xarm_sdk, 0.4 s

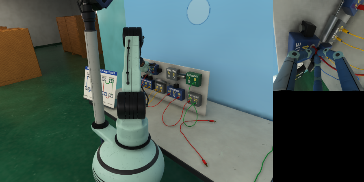R 564 467 260, 71 12 -69, -70 12 -70, 8, tips 0 -19 146, 7 1 142, -9 1 144. Base. Camera -413 -542 738, 57 71 -41, 75 -65 -7
arm.set_servo_cartesian([563.5, 467.3, 260.3, -134.7, 9.8, -89.7])
arm.set_gripper_position(45)
arm.move_thumb(0.0, -19.0, 146.3)
arm.move_index(7.4, 0.8, 141.8)
arm.move_middle(-8.9, 1.4, 143.5)
base.move(0.0, 0.0, 0.0)

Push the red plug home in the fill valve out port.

arm.set_servo_cartesian([581.2, 467.2, 258.9, -134.5, 9.9, -89.7])
arm.set_gripper_position(95)
arm.move_thumb(0.0, -19.0, 146.9)
arm.move_index(-14.1, -4.9, 126.3)
arm.move_middle(13.9, -4.4, 127.8)
base.move(-0.4, -0.1, 0.0)
